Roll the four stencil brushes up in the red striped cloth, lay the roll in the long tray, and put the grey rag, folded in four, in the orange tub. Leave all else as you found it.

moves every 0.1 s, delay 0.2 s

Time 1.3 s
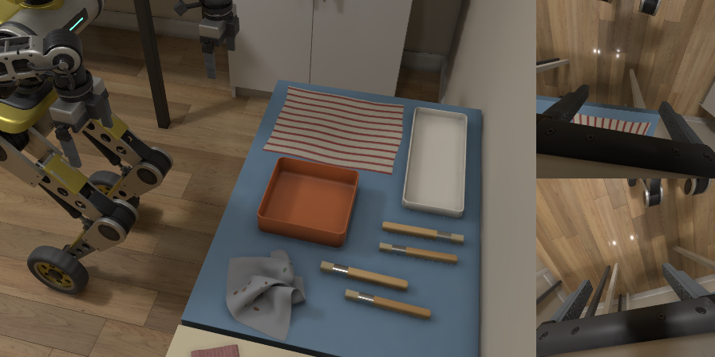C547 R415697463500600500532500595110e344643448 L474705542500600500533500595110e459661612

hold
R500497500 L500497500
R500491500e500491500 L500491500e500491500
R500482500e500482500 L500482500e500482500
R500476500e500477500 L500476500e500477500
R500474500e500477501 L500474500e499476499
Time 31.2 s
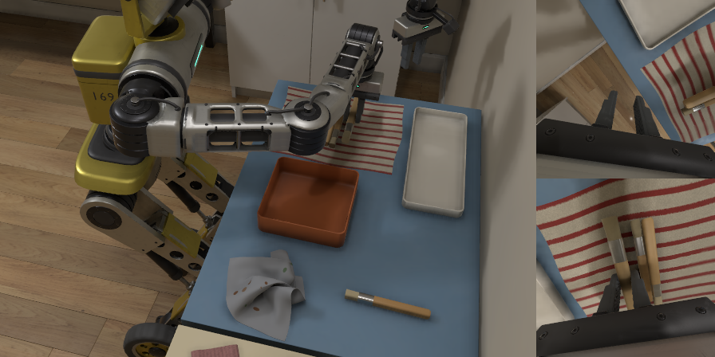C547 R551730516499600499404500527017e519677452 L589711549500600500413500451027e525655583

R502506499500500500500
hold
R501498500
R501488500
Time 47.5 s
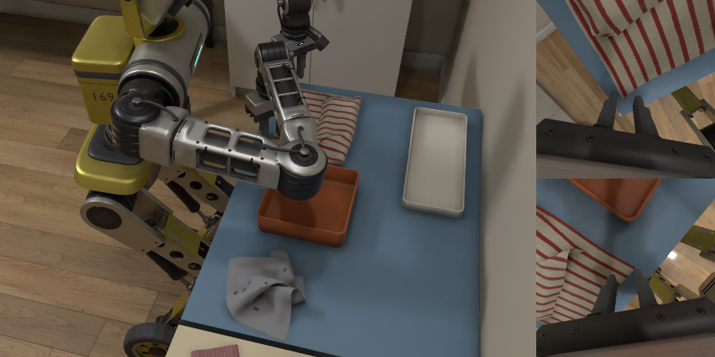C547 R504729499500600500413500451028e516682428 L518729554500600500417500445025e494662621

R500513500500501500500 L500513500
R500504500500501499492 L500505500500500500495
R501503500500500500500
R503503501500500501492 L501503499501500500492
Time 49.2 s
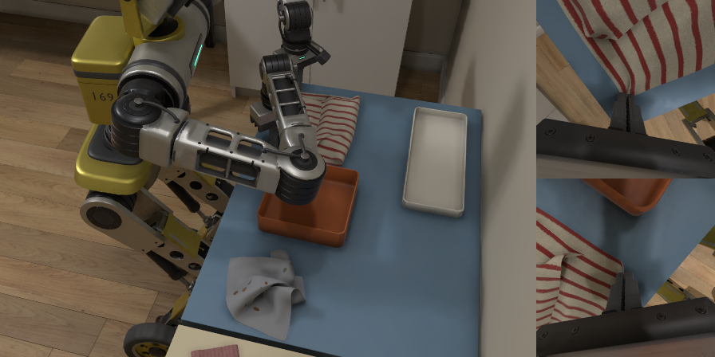C547 R507733501500600500411500454002e516684429 L520733553500600500416500445002e497663620

R527469494500528500500 L528469491500528500500
R532476493500535500500 L532476490500535500500
R532484492500538500500 L531484489500538500500
R530493493500539500500 L529493490500540500500e516494485
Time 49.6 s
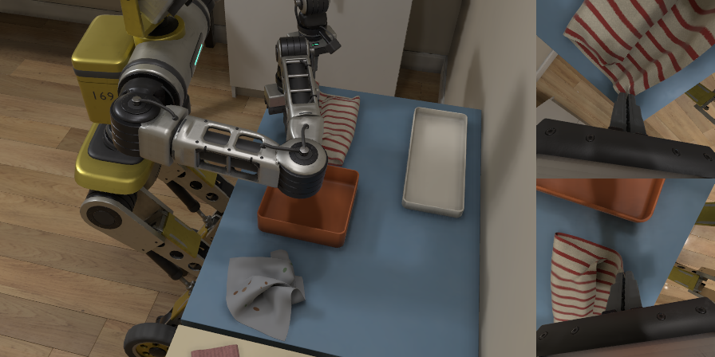C547 R518721498500600500401500489002e516677427 L531720549500600500402500479002e503657615

R528498493500540500500e499495496 L528499491500540500500e515496485
R528503493500540500500 L528503492500540499500e515500485
R529506493500539499500 L528506491500540499500e515503485
R531511493500537499500 L530510490500537500500e516503483
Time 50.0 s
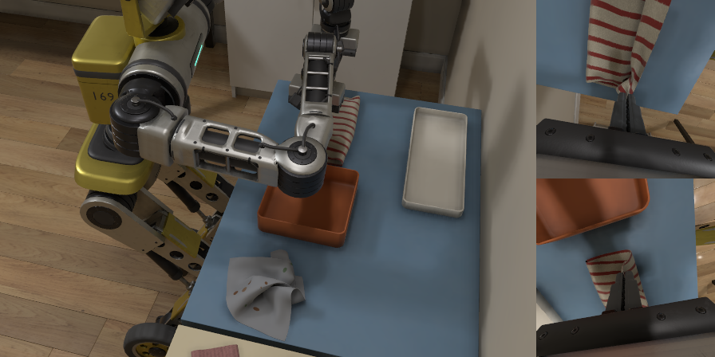C547 R530719496499600500411499546002e516675426 L543719545500600500407500537002e510656608

R533514492500533500500 L533513490500534500500
R533516491500526500500 L533516491500527500500
R530518492500518499500 L530518492499519499500
R521520495500511499500 L521521494500511499500
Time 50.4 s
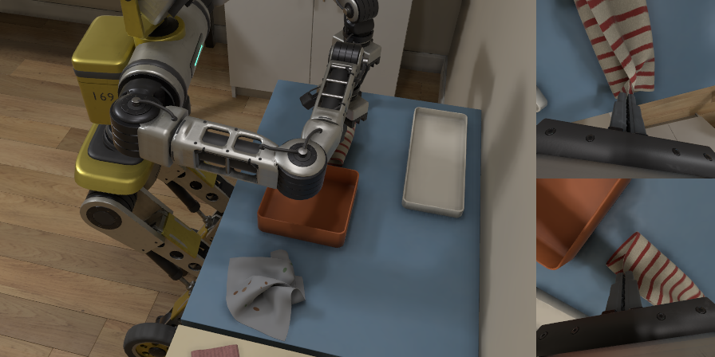C547 R544724492499600500443500582002e516678426 L556724541499600500435499576002e517658600

R512521497500505500500 L512521497500505499500
R506514499 L505514499
L502505500
hold
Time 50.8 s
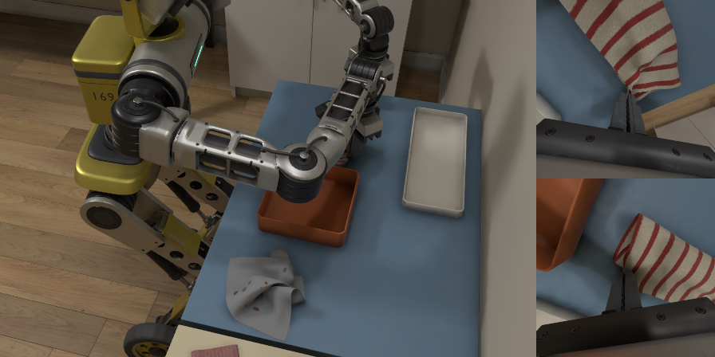C547 R550732491499600500452500588002e516682428 L563732539500600500443500582002e520662596

hold
R500499499500500500520 L500500500500501500520
L500499500
R500498500 L500498500500500500500
R500496501500500500503 L500496500500499500503
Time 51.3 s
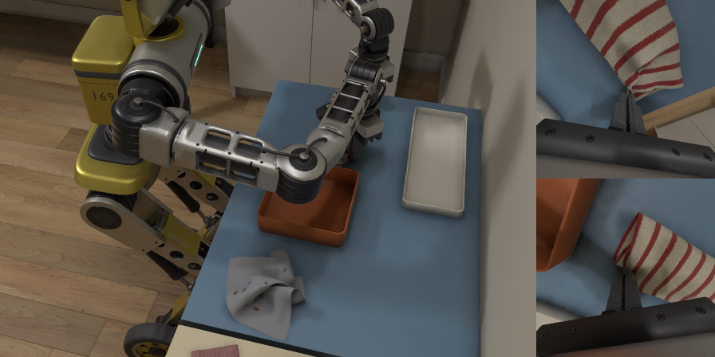C547 R550732491500600500452500588016e516681427 L563732539500600500444500583020e520662596

R501487500500496500500 L501487500500496500500
R501479499500491500512 L501479500500492500512
R498480500500481500500 L498480501500483500500
R494488501500472500511 L495488502500475500512
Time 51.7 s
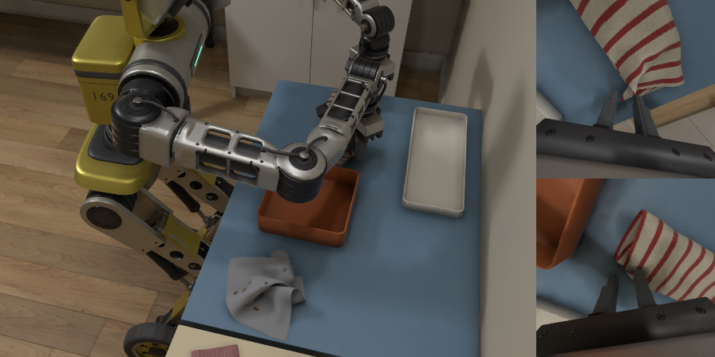C547 R551728490500600500448500586036e516679427 L563728539500600500440500580036e520660596

R491494501500467500500 L493494503500471500500
R491497500500466500512e499494496 L492496504500471500511e496494504
R491498501500466500500 L491498504500471500500e495494506
R491499501500469500500 L492499504500472500500e496496505
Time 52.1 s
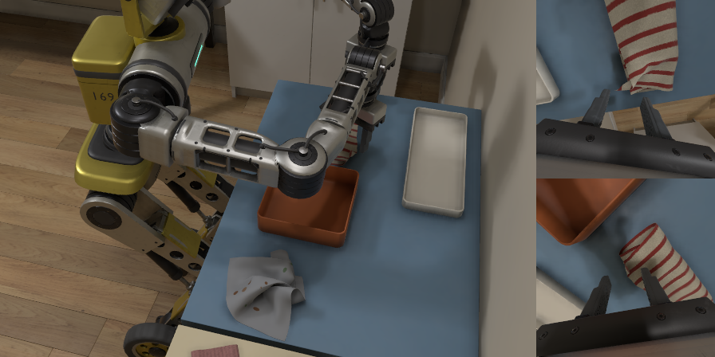C547 R548723491500600500418500558059e516677426 L561723540500600500416500554059e518658598

R494500501500480500500 L495500502500482500500
hold
hold
hold
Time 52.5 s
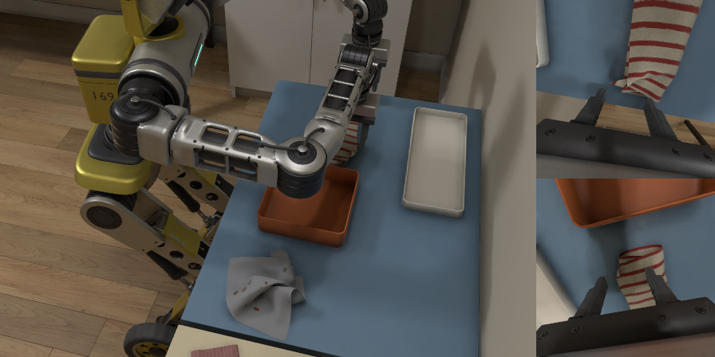C547 R545723491500600500403500524060e516676425 L558723541500600500403500525060e517657600

R499513497 L499513498
R498525495 L498525496
R498528496 L498528497
R499522499500500500490 L499522499500500500490
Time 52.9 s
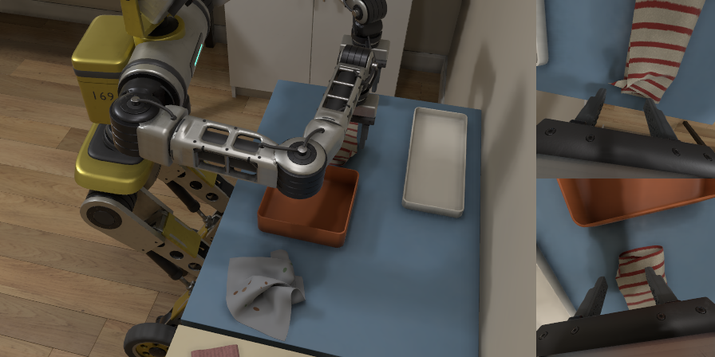C547 R545727490500600500403500525060e515678424 L558726541500600500403500525060e518659599

R499513500 L499513499
R499505499500500500490 L499505499500500500490
R499500500
R499500501500500500490 L499500501500500500490
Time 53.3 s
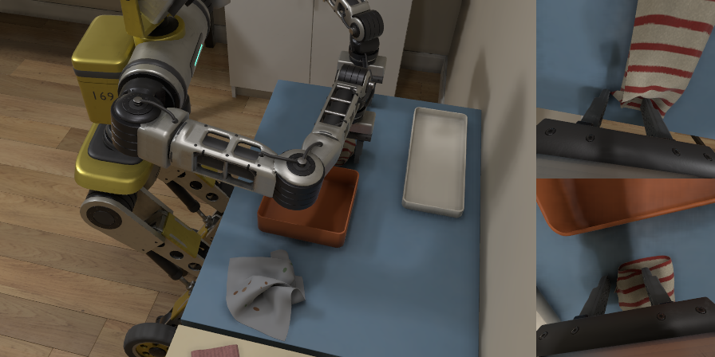C547 R544734490500600500403500525040e514682424 L557734540500600500403500525040e519662598

L498500501
R499500500500500500490 L498500500500500500490
R498500500 L499500501
R498501500500500500490 L499500501500500500490
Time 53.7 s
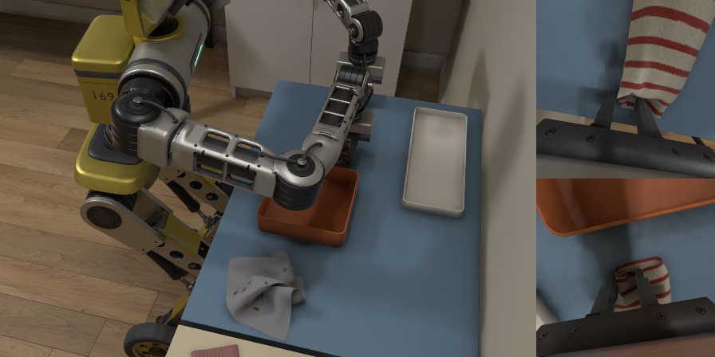C547 R544734490500600500403500525020e514682424 L556734540500600500403500525020e518662599

hold
R499501500500500500495 L498501500500500500495
R499501500500500500495 L498501500500500500495
R498501501 L499501501
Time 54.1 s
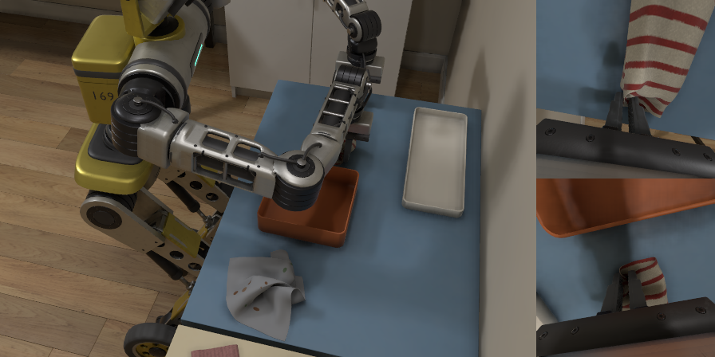C547 R543734490500600500403500525005e514682424 L556734540500600500403500525004e518662599

hold
hold
R500501500
hold
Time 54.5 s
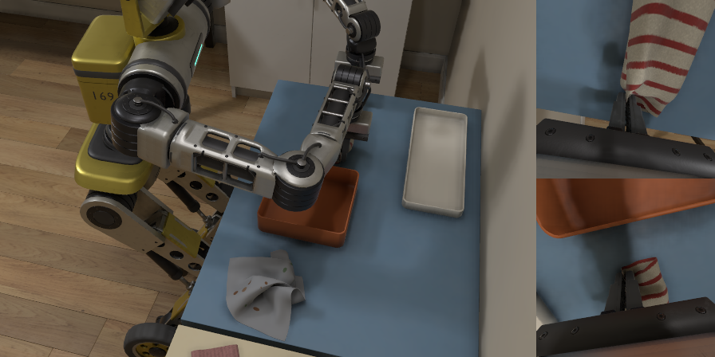C547 R543734490500600501403500525004e514682424 L556734540500600500403500525004e518662600

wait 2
R497488501 L497487501
R494474501 L494474502
R495464501 L495464501
R499463499 L499463498
R511465493 L511464492e503483490
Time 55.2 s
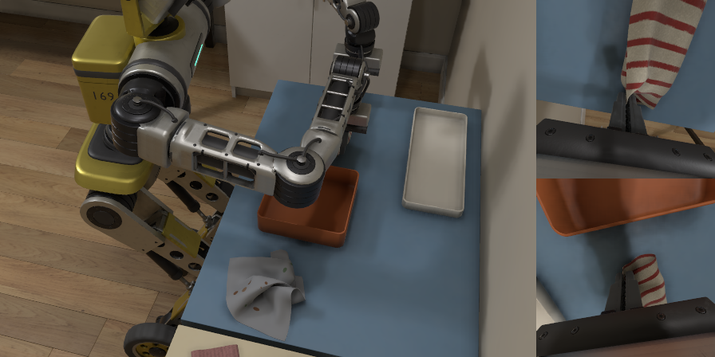C547 R541725490500600500403500525003e515678423 L554725541500600500403500525003e516658601

R523468486 L523467486e510483479
R529474483 L529474483
R527480485 L528481485
R517489491 L517490491
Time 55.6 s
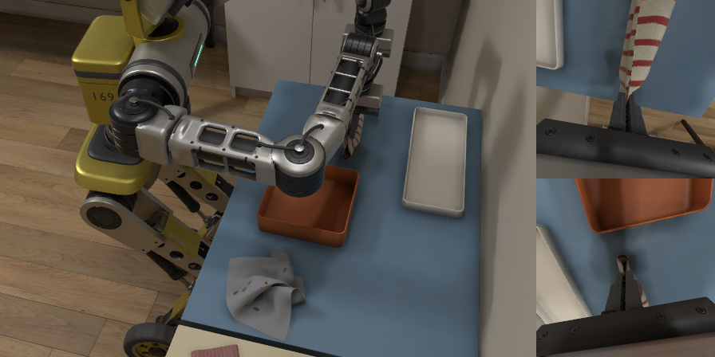C547 R549711486500600501403500525003e515671423 L562711536500600500403500525003e519652594

L506496497
hold
L500500500
hold
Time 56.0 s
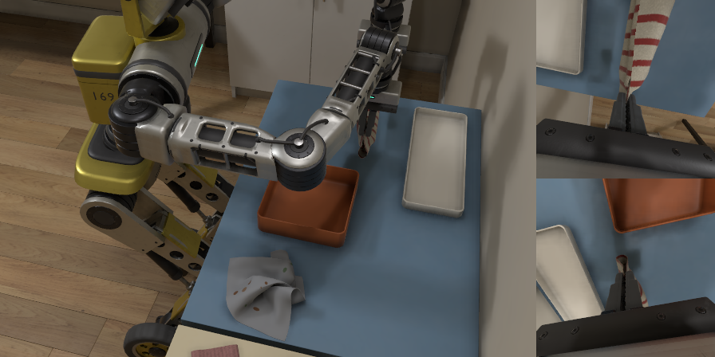C547 R553709484500600501403500525003e515669424 L566708534500600500403500525003e521651590

hold
hold
hold
hold
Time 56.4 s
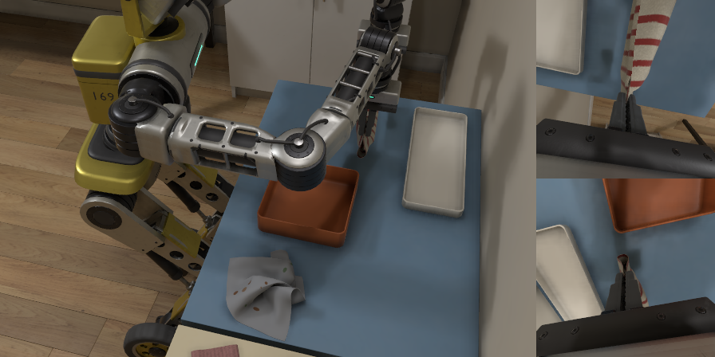C547 R553709484500600500403500525003e515669424 L566709534500600500403500525003e521651590

hold
hold
hold
hold
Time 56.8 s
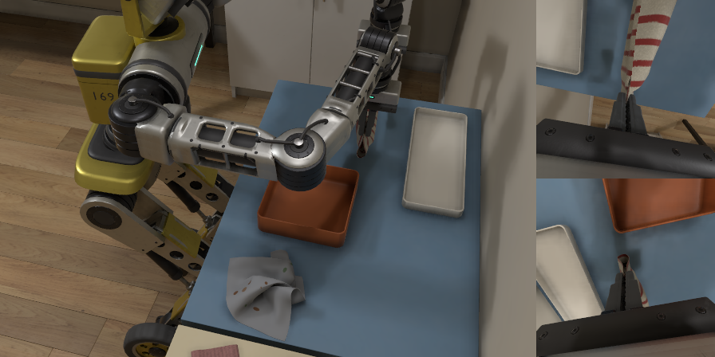C547 R553709483500600500403500525003e515669424 L566709534500600500403500525003e521651590

hold
hold
hold
hold
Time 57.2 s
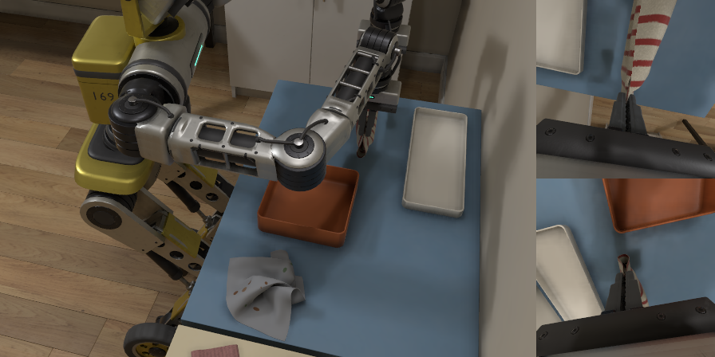C547 R553709483500600500403500525003e515669424 L566709534500600500403500525003e521651590

hold
R516500491499500498500 L515500491499500498500
R532501481499500496500 L531501481499500497500
R542501475499500495500e501493502 L542501475499500496500
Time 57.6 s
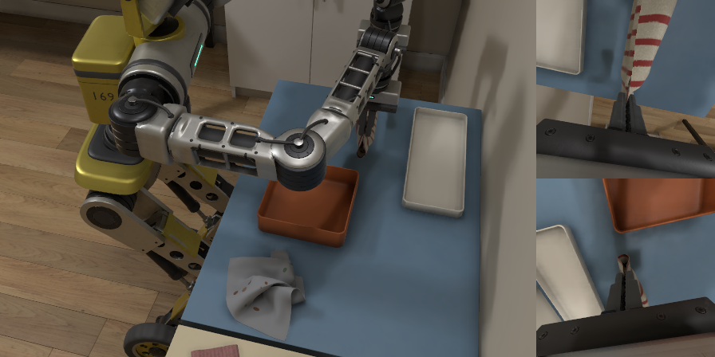C547 R555709482501600500403501525003e515669424 L568708533501600500403501525003e522652589

R544502473498500495500e500493503 L544501474499500494500
R544502474498500494500 L544503474499500494500
R542507476499500494500 L542508475498500494500
R533516482499500495500 L532516482499500495500
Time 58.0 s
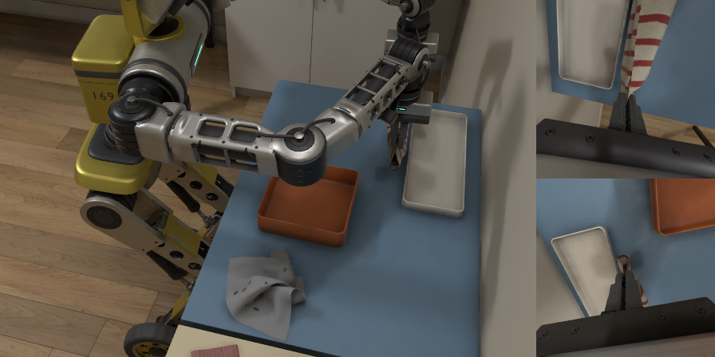C547 R574710471508600498403508525003e516667426 L586710522508600498403508525003e529654571

R521525489499500496500 L522525490499500496500
R516527495499499497500 L517528494499500496500
R516525496499500497500 L516525496
R516521496499500497500 L516520496500500497500
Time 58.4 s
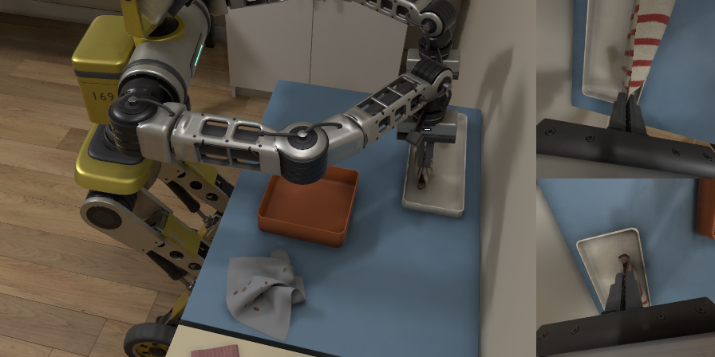C547 R585719466513599497404513524003e517671429 L597719516513599496404514524003e531661560

R516518496499500497500 L517517496499500497500
R514515497 L515515496
R511515498 L511515497500500499500
R506510499 L506510498
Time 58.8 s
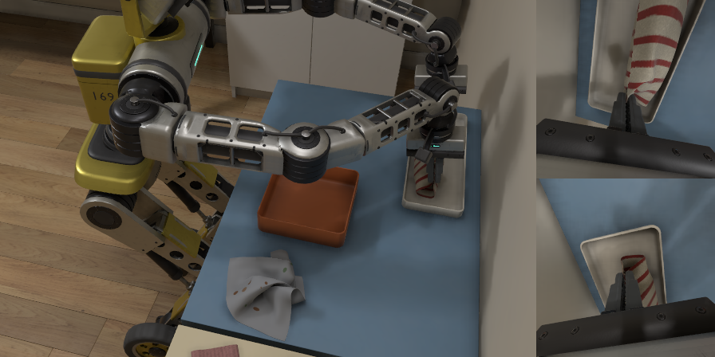C547 R591726464516599496404517524003e518674434 L604726515516599495404517524003e531667551

R502504500
hold
hold
L500500500
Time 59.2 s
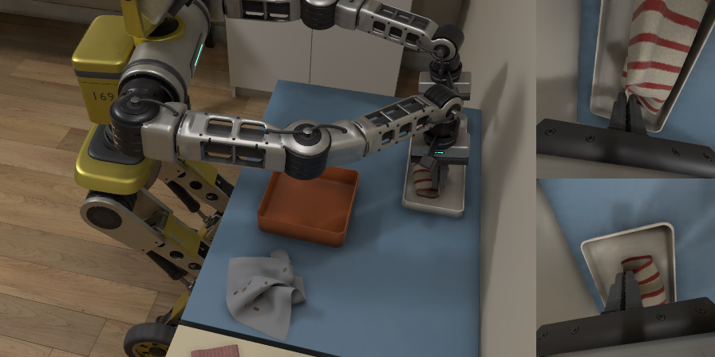C547 R593729464517599496404517524003e518675436 L605729514517599496405517524003e531670547

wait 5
R500500500500500500517 L500500500500500500517
hold
R500499500 L500499500
R500498500 L500498500
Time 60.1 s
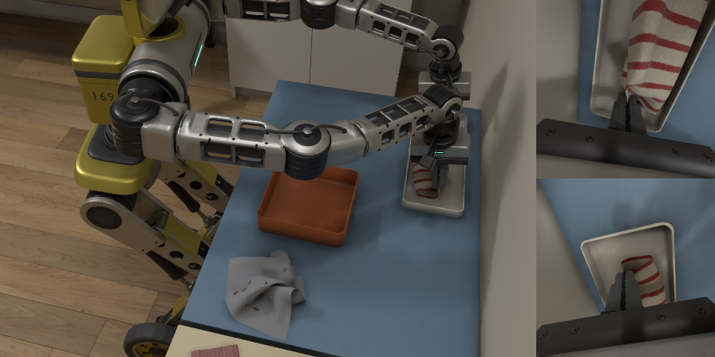C547 R593729464517599496404517524021e518675436 L605729514517599496405517524019e531670547

R500495499 L500495501
R496483497 L498484504
R491470494500497500500 L494471507
R483468487499486502500e495484471 L482466508500500502500
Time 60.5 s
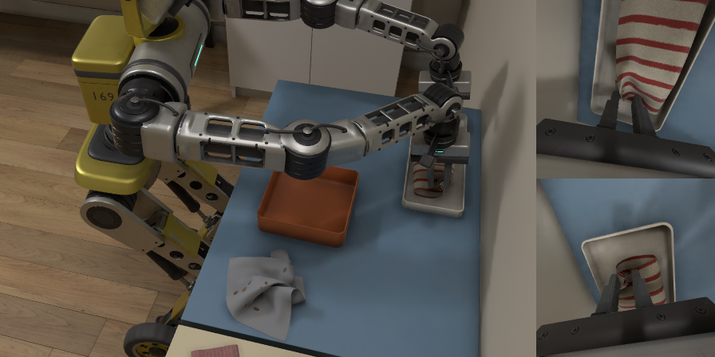C547 R592727464517599496404517524020e518674434 L605727515517599496405517524020e531668549

R476475481497475504503e491487465 L469471506501500504500
R472487477496466506500e488494464 L456482503501500505500
R471496477496461506500e487498466 L447492500502500506500
R470502477497459506500 L444498497502500508500
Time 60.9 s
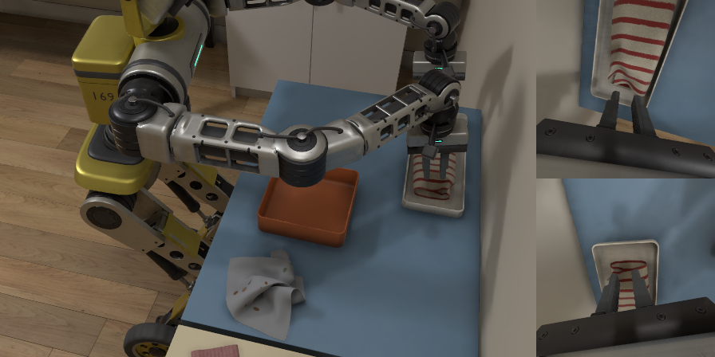C547 R585715458514599497401514499023e514669421 L596714517514599497404514525020e530657565

R471501477498459506500 L445498492502499508500e493488519
R471502477498459506500 L447498485501499506500
R471502477498459506503 L449500478501500505500
R471502477499460506500 L454502470501500504500
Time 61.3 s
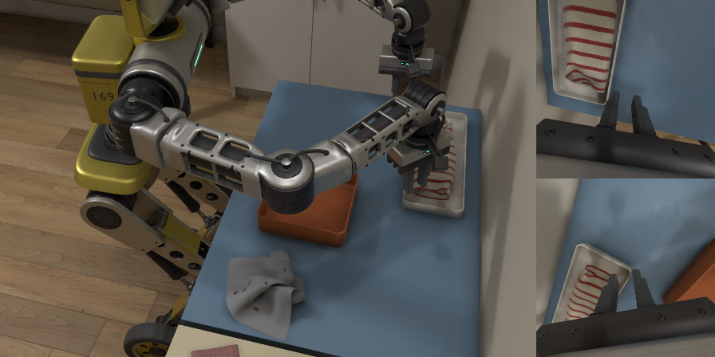C547 R572715448507600499418505443023e508670407 L573713515505600499403505524020e528653574

R474501479500463505500 L459502463500499503503
R483501487501476503500 L463502458500499502500
L466502456
L468503456
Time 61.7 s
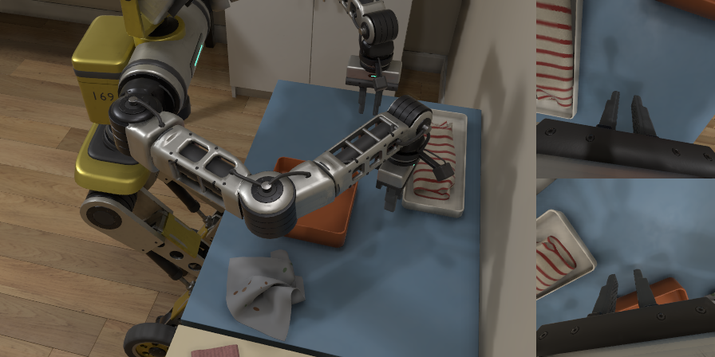C547 R561716439501600500461500408026e501671398 L554713502501600500403501523023e529651567

L469503456500499500500
L469503456e497495460
Re501495500 L469503455499499500503
L469503455499499500500
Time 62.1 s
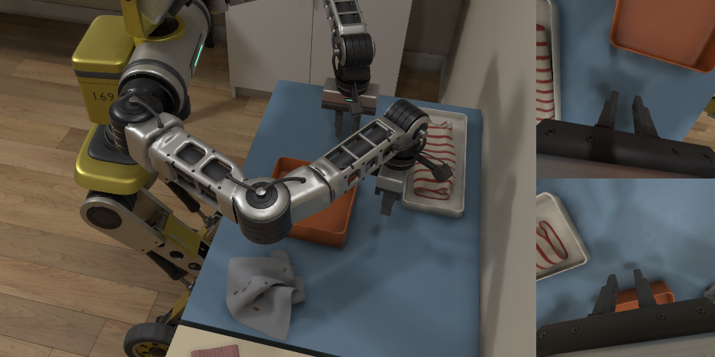C547 R560716438500600500463501407026e501671398 L541714483500600501403500522023e529650551

L469503456
L470503458
L474502463500499500500
L484501478
